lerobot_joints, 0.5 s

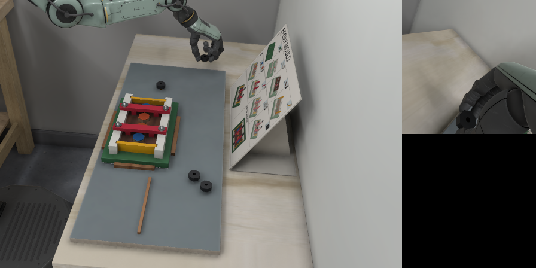R joints -23 33 61 -7 -58 12, 745 284 75, 1 0 -100, 97 23 1, 24, tips 19 33 149, 31 75 150, 9 77 150, -13 49 73. Torso joints 781. Base. Camera 681 -1146 892, 4 77 -64, 100 0 7
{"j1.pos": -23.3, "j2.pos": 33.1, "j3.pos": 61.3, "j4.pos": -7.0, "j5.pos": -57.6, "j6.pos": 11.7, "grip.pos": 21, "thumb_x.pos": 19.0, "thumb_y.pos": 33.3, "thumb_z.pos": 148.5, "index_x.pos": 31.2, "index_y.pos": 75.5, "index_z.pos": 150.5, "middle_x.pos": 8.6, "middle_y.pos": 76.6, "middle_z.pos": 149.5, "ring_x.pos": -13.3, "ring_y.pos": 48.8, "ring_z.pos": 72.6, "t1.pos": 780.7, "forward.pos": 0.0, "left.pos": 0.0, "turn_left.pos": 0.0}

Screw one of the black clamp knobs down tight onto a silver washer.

{"j1.pos": -16.7, "j2.pos": 23.4, "j3.pos": 85.6, "j4.pos": -0.1, "j5.pos": -72.1, "j6.pos": 0.0, "grip.pos": 8, "thumb_x.pos": 21.0, "thumb_y.pos": 49.2, "thumb_z.pos": 144.5, "index_x.pos": 29.2, "index_y.pos": 65.4, "index_z.pos": 147.5, "middle_x.pos": 7.6, "middle_y.pos": 70.6, "middle_z.pos": 147.5, "ring_x.pos": -13.3, "ring_y.pos": 50.4, "ring_z.pos": 68.5, "t1.pos": 780.7, "forward.pos": 0.1, "left.pos": 0.0, "turn_left.pos": 0.0}
